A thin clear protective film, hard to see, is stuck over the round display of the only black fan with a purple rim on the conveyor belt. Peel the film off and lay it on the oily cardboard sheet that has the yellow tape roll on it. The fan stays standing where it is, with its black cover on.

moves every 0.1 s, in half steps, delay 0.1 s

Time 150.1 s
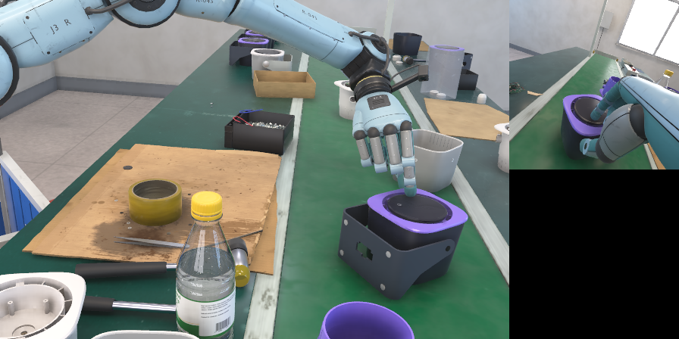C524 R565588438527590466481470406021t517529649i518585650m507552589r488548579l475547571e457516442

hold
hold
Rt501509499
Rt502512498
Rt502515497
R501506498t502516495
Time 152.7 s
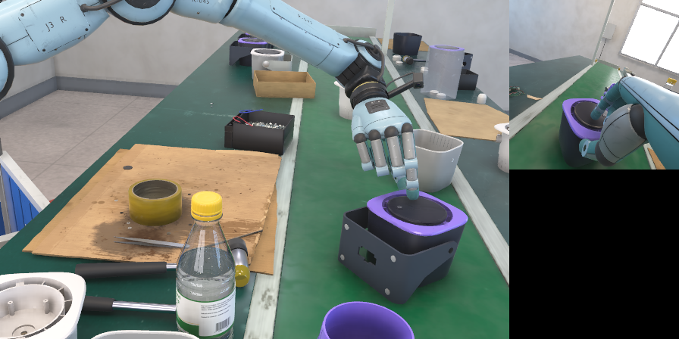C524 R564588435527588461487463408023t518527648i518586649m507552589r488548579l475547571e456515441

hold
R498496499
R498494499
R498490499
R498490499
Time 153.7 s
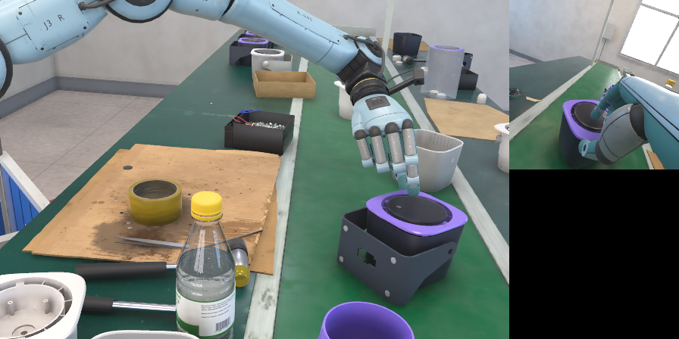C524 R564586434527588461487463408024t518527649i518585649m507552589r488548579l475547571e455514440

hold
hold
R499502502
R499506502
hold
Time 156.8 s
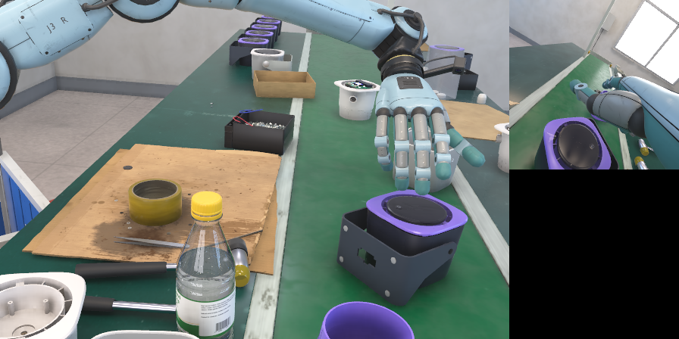C524 R564577420506594466486468406041t584602604i527663623m503657641r481634642l460598625e460513432

Rt489511493i502499501m501511489l496519489
Rt497492508i493474522m499477516r500492505l499501498
Rt493474515i489434535m499419524r502446519l502480511
Rt481457514i491405525m501383487r506397495l513433509
Rt466448501i497419507m503407450r508401450l521412474
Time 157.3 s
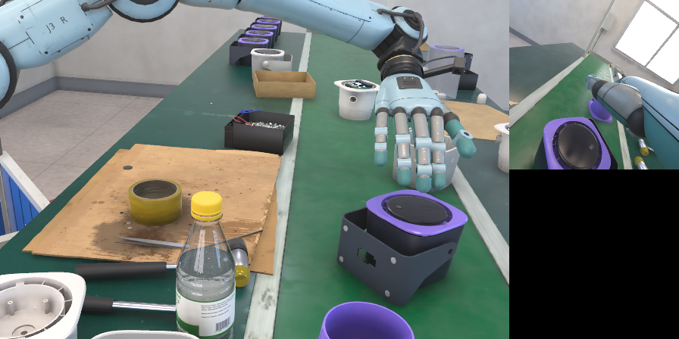C524 R563577420506594467486468406000t564605603i521623649m504622649r481627642l453625617e460513432

Rt467456494i501455496m501456444r506444442l517436452
Rt478476493m501489476l511478460
Rt491490497i500495499m501498495r500498491l504498485
R500500500t498498498i500495499m500500496r500500493l501500494
R500508500t498498498i500495498m500500495r500501494l500500495
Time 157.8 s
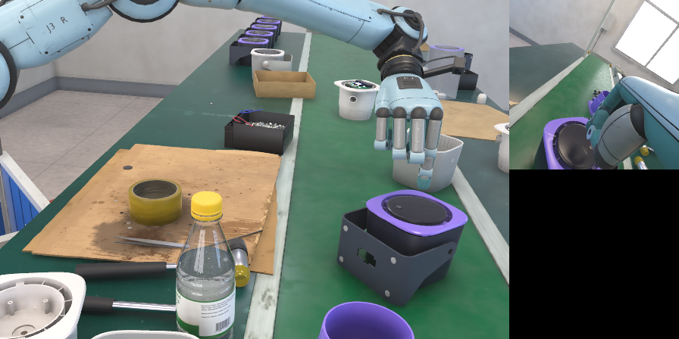C524 R563577420506594466486468406000t527555598i520559649m507552593r488547584l474545576e460513432

R500520503t498498498i500498499
R500532503
R500538503t499500499
R500536500
R500530500
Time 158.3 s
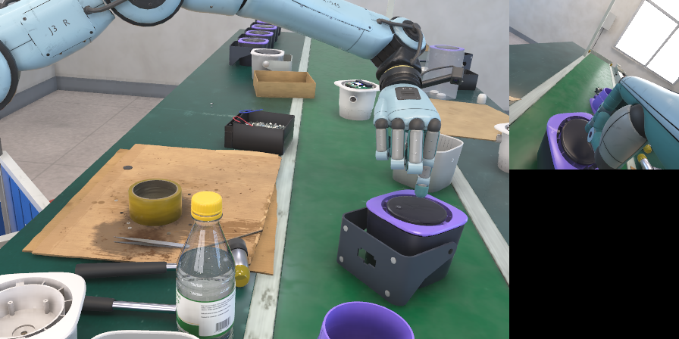C524 R564582420506594466486467407000t526552596i521554647m507552589r488548578l474546571e460514433

R500522500i500502501
R500518500
R500514500
Ri499502501
hold
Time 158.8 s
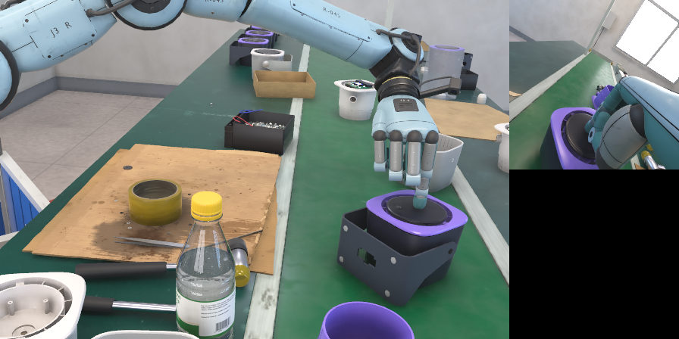C524 R564586420506594466486467407000t525552596i521556648m507552589r488548578l474546571e461515433

hold
hold
Ri500499500
Ri500501500
hold
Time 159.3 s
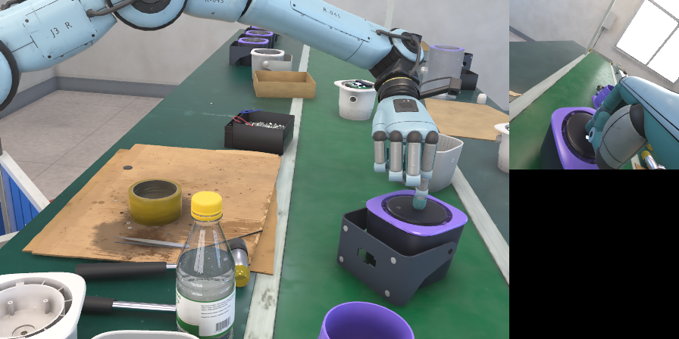C524 R564586421506594466486467407000t525552596i521556648m507552589r488548578l474546571e461516433

R498504499
Ri499503501
hold
hold
Ri499504501
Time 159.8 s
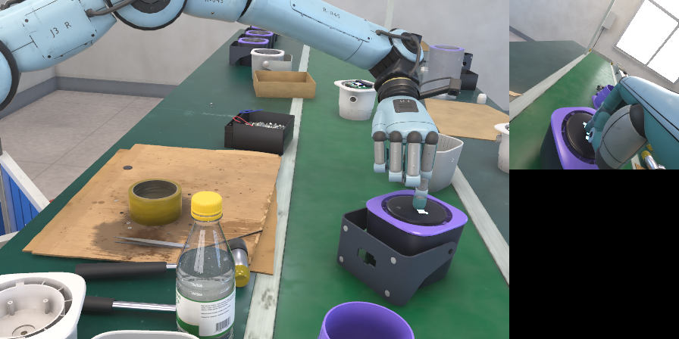C524 R564586420506594466486468407000t525552596i521556648m507552589r488548578l474546571e461515433

hold
hold
Ri499505502
hold
hold
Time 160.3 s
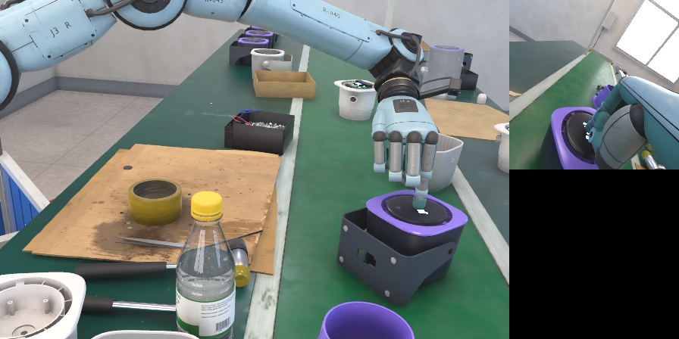C524 R564586420506594466486468407000t525552596i521557648m507552589r488548578l474546571e461515433

Ri499503501
Ri499503501
Ri500501500
Ri500502500
Ri500501500
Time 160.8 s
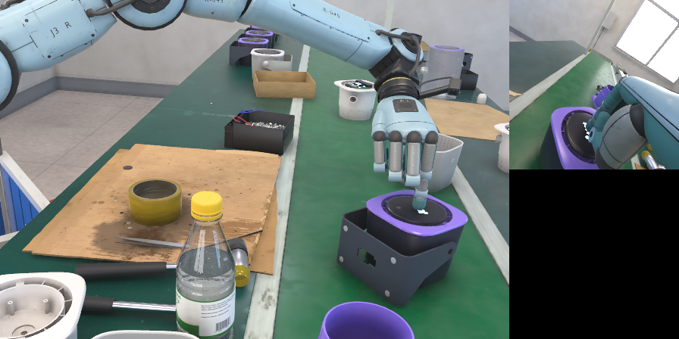C524 R564586420506594466486467407000t525552596i520559649m507552589r488548578l474546571e461515433

Ri500499500
Ri500500501
Ri500498500
Ri500501500
Ri500501500
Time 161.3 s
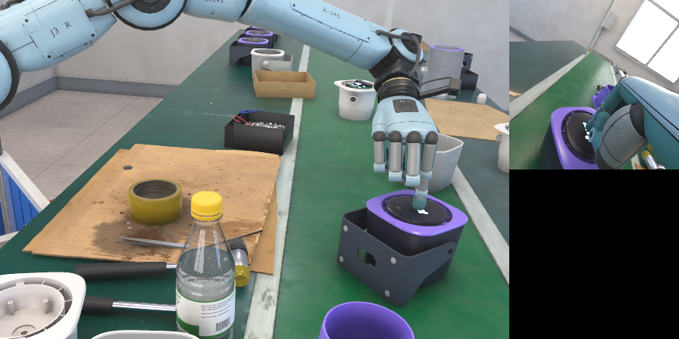C524 R564586420506594466486467407000t525552596i520558648m507552589r488548578l474546571e461515433

Ri500499500
Ri499503501
Ri499502501
Ri500499500
hold
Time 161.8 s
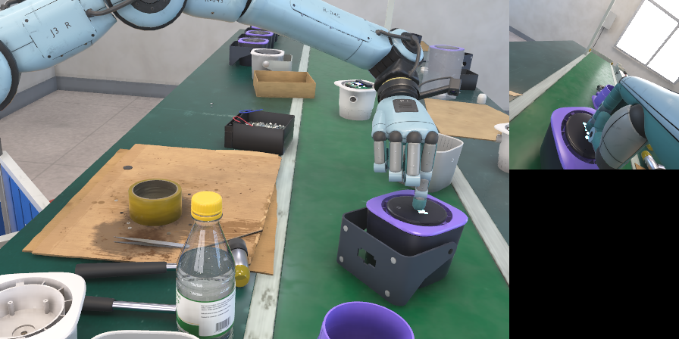C524 R564586420506594466486467407000t525552596i520559649m507552589r488548578l474546571e461515433

hold
Ri500498499
hold
Ri500497499
Ri499500500
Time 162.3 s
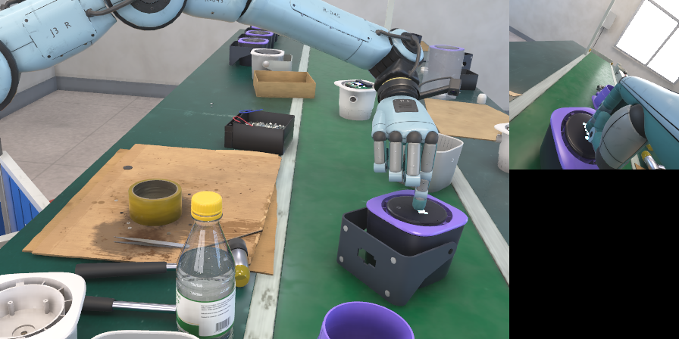C524 R564586420506594466486467407000t525552596i520559649m507552589r488548578l474546571e461515433

Ri500499500
Ri500497499
hold
hold
hold
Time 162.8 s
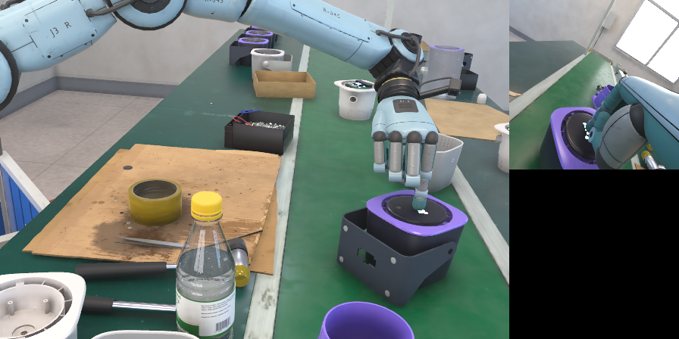C524 R564586420506594466486467407000t525552596i520558649m507552589r488548578l474546571e461515433

Ri500497498
hold
Ri501495498
Ri499502501
Ri501496499
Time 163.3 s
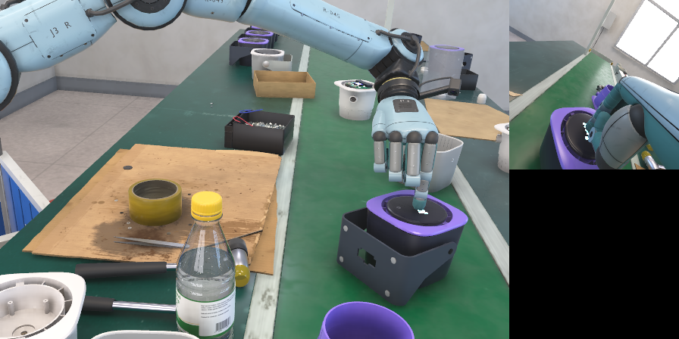C524 R564586420506594466486467407000t525552596i520557648m507552589r488548578l474546571e461515433

Ri500498499
Ri501496498
hold
Ri500497499
hold
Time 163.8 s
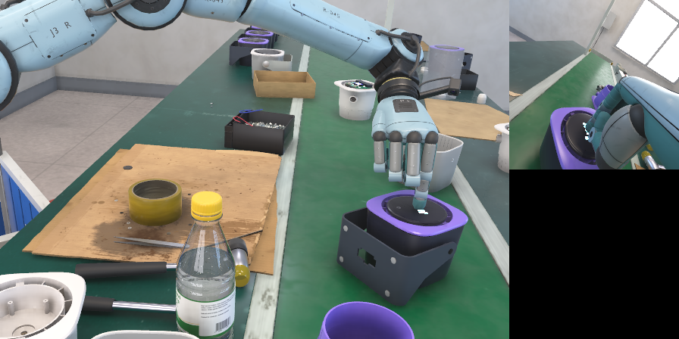C524 R564586420506594466486467407000t525552596i521557648m507552589r488548578l474546571e461515433

Ri501491497
Ri501494497
Ri502491496
Ri501493497
hold
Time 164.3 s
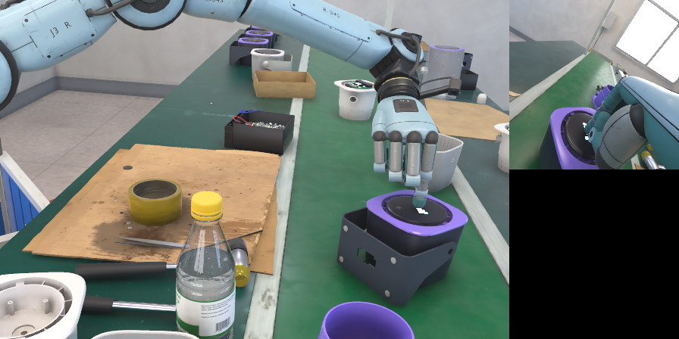C524 R564586420506594466486467407000t525552596i522551646m507552589r488548578l474546571e461515433

Ri501494497
R499500502
R499492502i501497498
R500488500
R500488500i499505503
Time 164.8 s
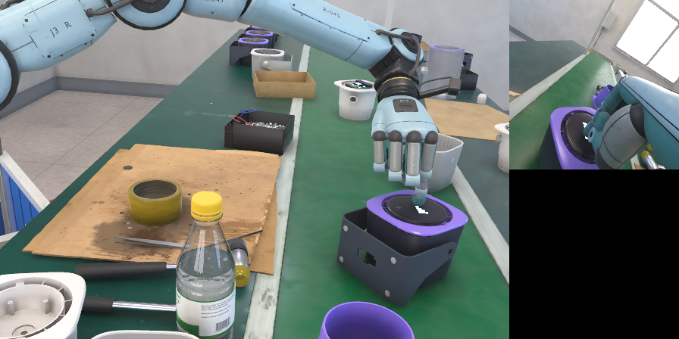C524 R563586420506594466486467407000t525552596i523546643m507552589r488548578l474546571e461515433

R500496500i498509505
R500506500i498509504
R500510500
hold
hold
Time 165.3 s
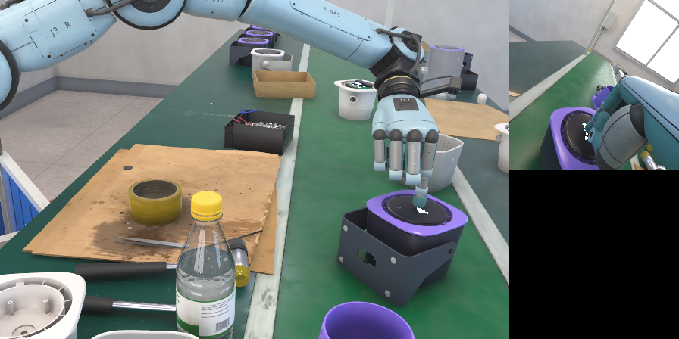C524 R564586420506594466486468406000t525552596i521555647m507552589r488548578l474546571e461515433

hold
hold
Ri499503501
R500504500
R500510500i499504501
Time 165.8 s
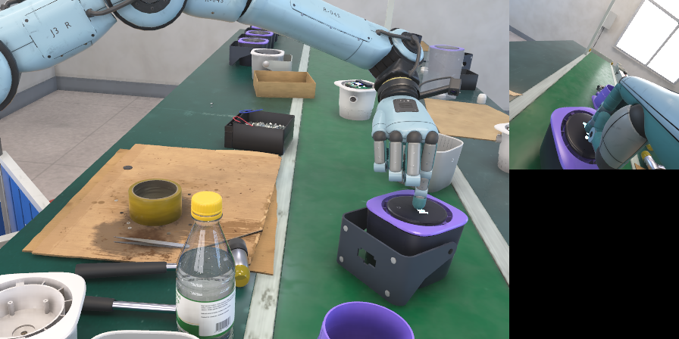C524 R564586420506594466486468406000t525552596i521556648m507552589r488548578l474546571e461515433

R500516500
R500520500
R500526500i499504501
R498530499i499505502
R500532497
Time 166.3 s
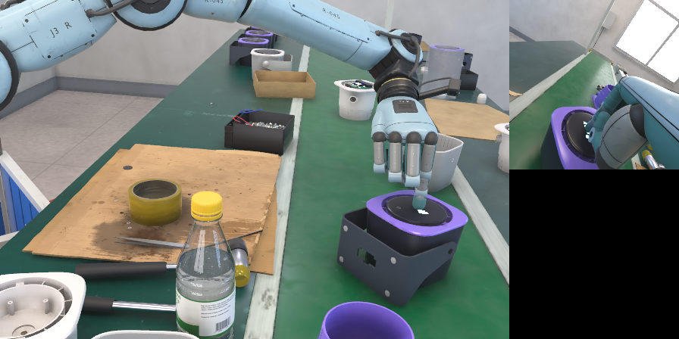C524 R564586421506594466485467407000t525552596i521557648m507552589r488548578l474546571e461516433

R500534497i499503501
R500536497
Ri500501500
R499538494
hold
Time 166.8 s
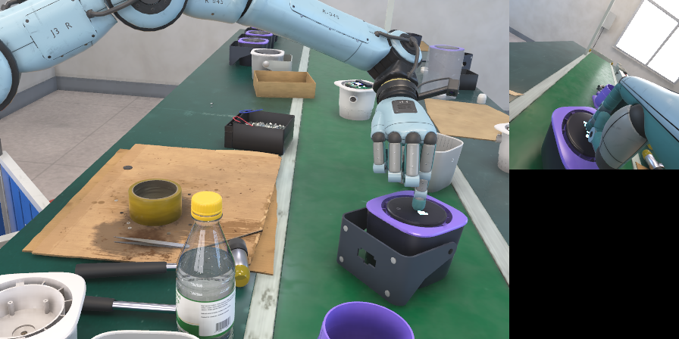C524 R564586421507594466485467407000t525552596i520559649m507552589r488548578l474546571e461516434

hold
Ri500499500
hold
Ri500497499
Ri500499500
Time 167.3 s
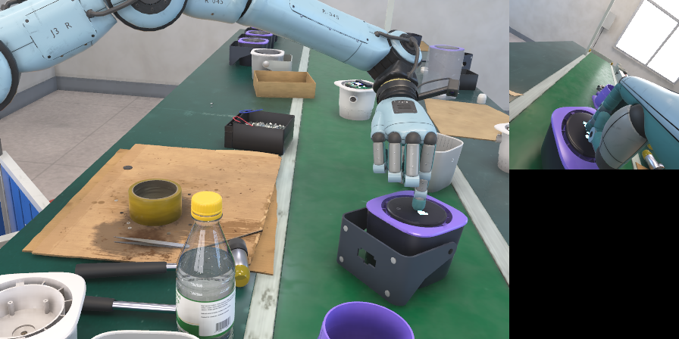C524 R564587421507594466485467407000t525552596i520558648m507552589r488548578l474546571e461516434

hold
hold
Ri500501500
hold
Ri500502501
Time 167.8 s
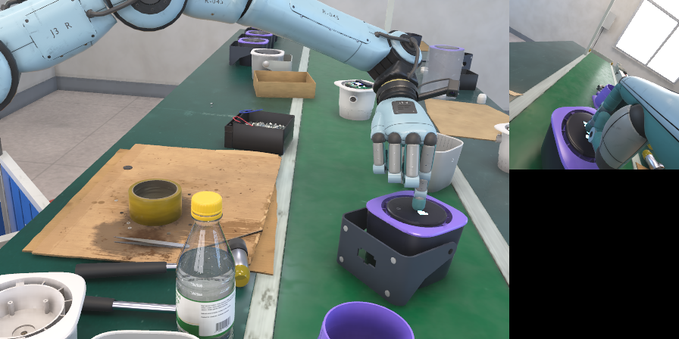C524 R564587421507594466485467407000t525552596i521556648m507552589r488548578l474546571e461516433

hold
Ri499503501
Ri500501500
hold
Ri500502501
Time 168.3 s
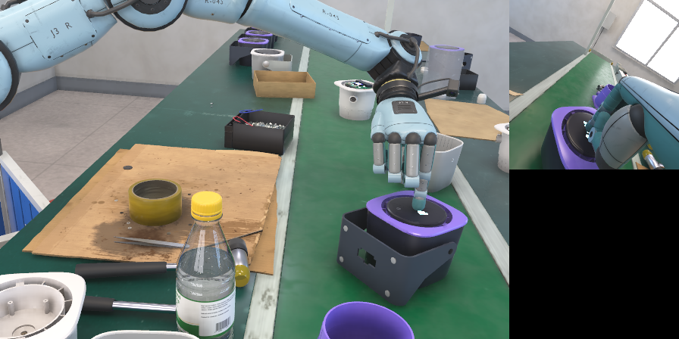C524 R564587421507594466485467407000t525552596i520557648m507552589r488548578l474546571e461516434

Ri499503501
hold
R500540497
R500546497
R501550496
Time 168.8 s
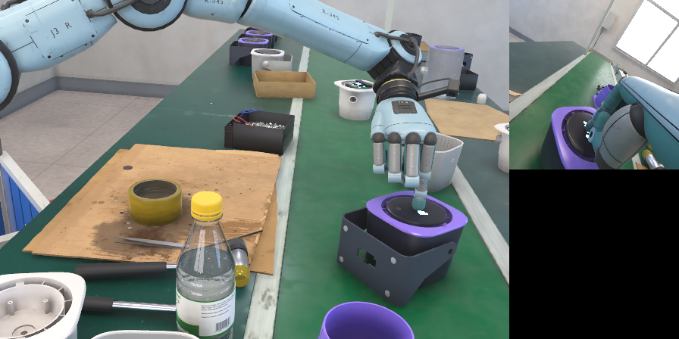C524 R564587421507594466485467407000t525552596i520558648m507552589r488548578l474546571e461516434

hold
R499552494
hold
R499554494
hold
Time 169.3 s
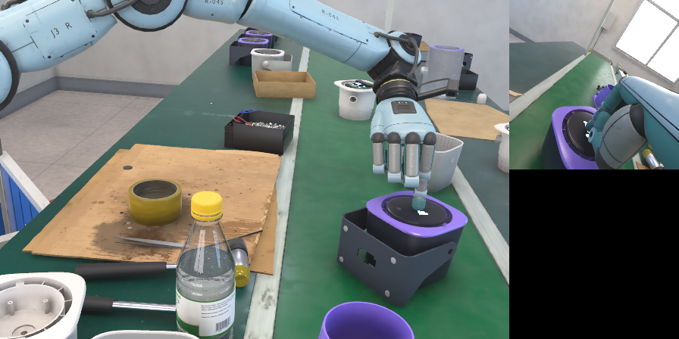C524 R564587421507594466485467407000t525552596i520558649m507552589r488548578l474546571e461516434

Ri500501500
Ri500500499
hold
hold
R499554494
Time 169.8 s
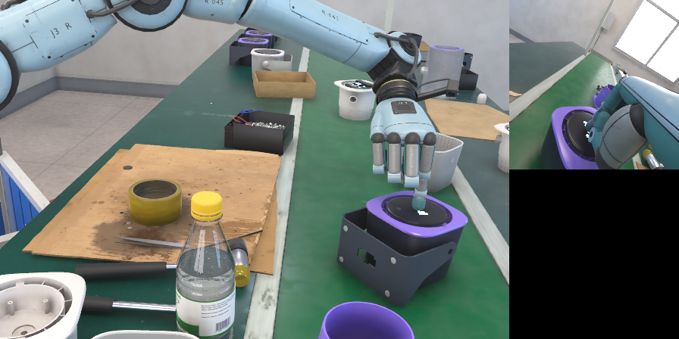C524 R564587421507594465485467407000t525552596i520557648m507552589r488548578l474546571e461516434

hold
hold
hold
hold
Ri500502500
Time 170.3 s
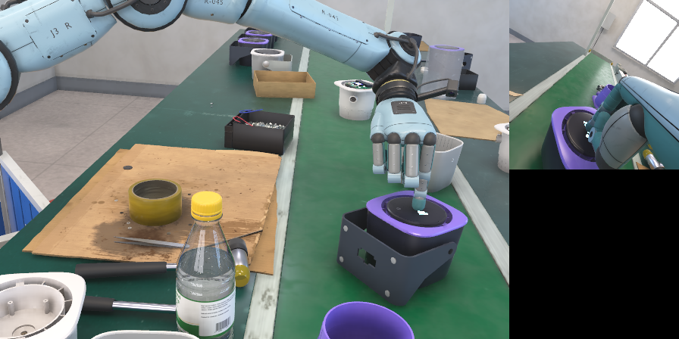C524 R564587421507594465485467407000t525552596i520557648m507552589r488548578l474546571e461516434

Ri500503500
hold
Ri499504501
hold
Ri499505501
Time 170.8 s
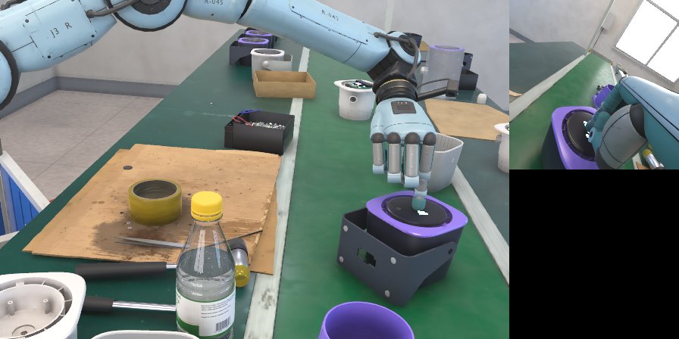C524 R564587421507594466485467407000t525552596i520558648m507552589r488548578l474546571e461516434

R499550494
R499542494i499505501
R499530494i499505501
R499518494i499506501
R499508494
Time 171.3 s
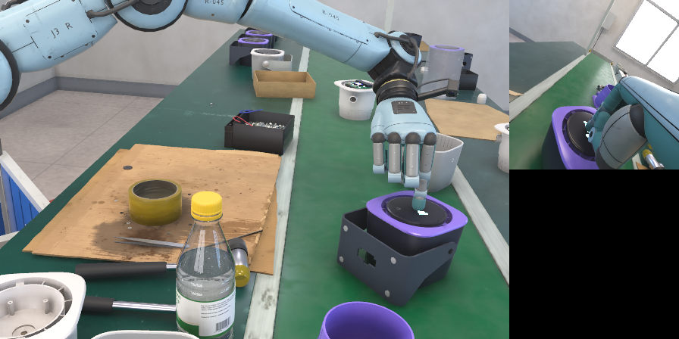C524 R564587421507594466485467407000t525552596i520558648m507552589r488548578l474546571e461516434

R499496494i499507501
R499488494i499508502
hold
Ri498509502
Ri499500500
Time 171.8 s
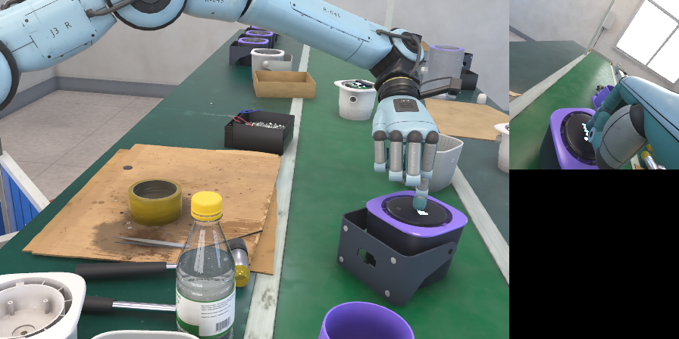C524 R564586420506594466486467407000t525552596i520560649m507552589r488548578l474546571e461516433

Ri500497499
hold
hold
hold
Ri500502501
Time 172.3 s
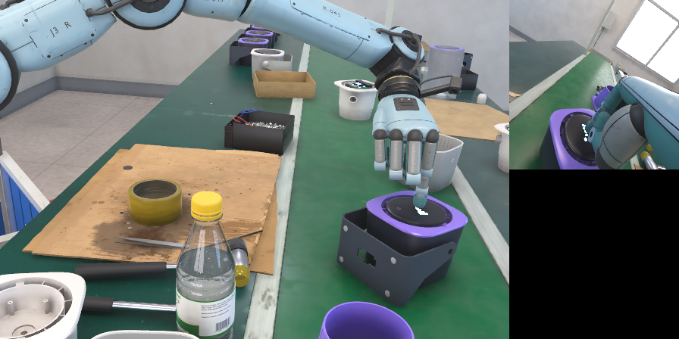C524 R564585420506594466486468406000t525552596i521555648m507552589r488548578l474546571e461515433

hold
hold
hold
hold
hold
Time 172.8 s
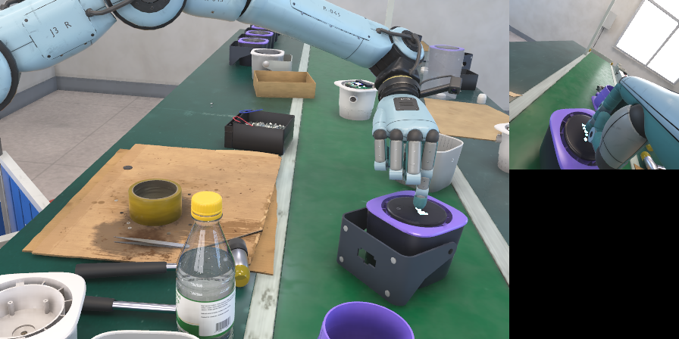C524 R564585420506594466486468406000t525552596i521557648m507552589r488548578l474546571e461515433

hold
hold
hold
hold
hold
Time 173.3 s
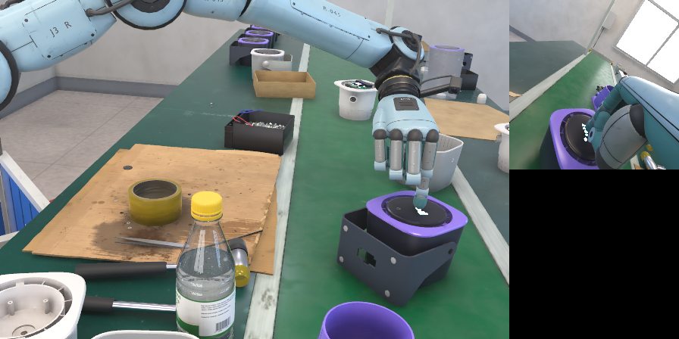C524 R564585420506594466486468406000t525552596i521557648m507552589r488548578l474546571e461515433

hold
hold
R499498502
R494492501
R487486500
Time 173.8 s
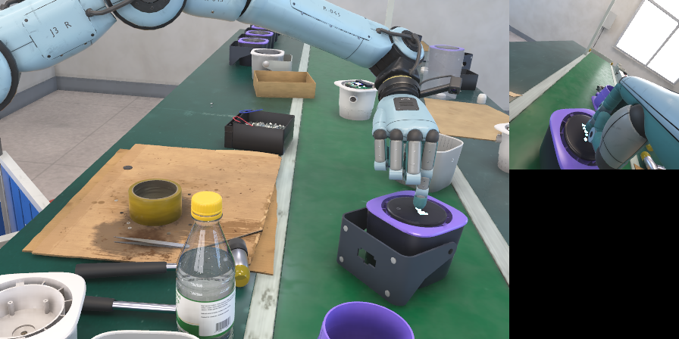C524 R564585420506594466486468406000t525552596i521557648m507552589r488548578l474546571e461515433

R474486498
R461490498
R458500496
R462506497
R477512498
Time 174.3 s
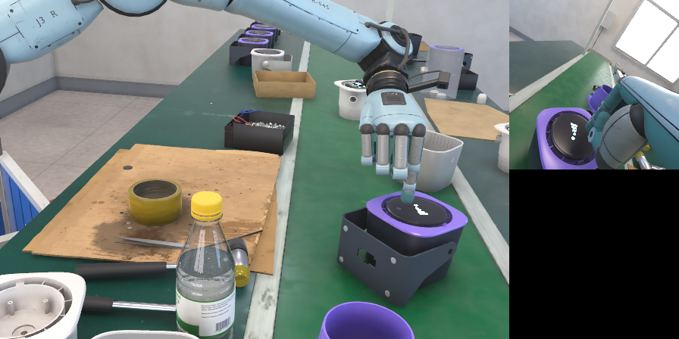C524 R558584420506594466486468406000t525552596i521557648m507552589r488548578l474546571e457511432

R487516500499500502500
R496518499
R498516499
R498512499
hold
